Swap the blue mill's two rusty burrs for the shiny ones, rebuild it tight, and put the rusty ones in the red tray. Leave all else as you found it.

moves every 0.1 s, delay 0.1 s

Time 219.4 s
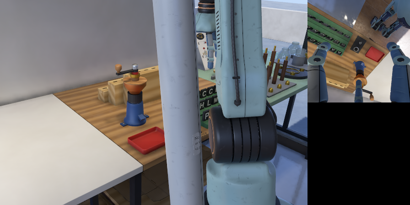C525 R541566487500600500423500436142t500418647i571541647m429541647e535485401

hold
hold
hold
hold
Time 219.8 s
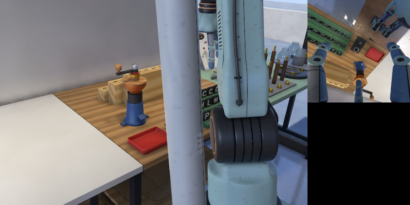C525 R541566487500600500423500436142t500418647i571541647m429541647e535485401

hold
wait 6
R493495502500513500500t500505500i495497500m505497500
R485491505500527500500t500512500i490494500m510494500
R478492507500540500500t500511500i490494500m510494500
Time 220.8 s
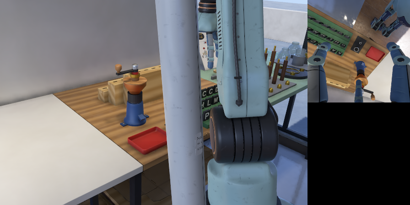C525 R539565487500600500416500446140t500422647i567539647m433539647e535485402

R474495508500549500500t500509499i491495499m509495499
R474497508500553500500t500506500i491495500m509495500
R475497509500555500500t500505500i490495500m510495500
R477498508500554500500t500506500i490494500m510494500
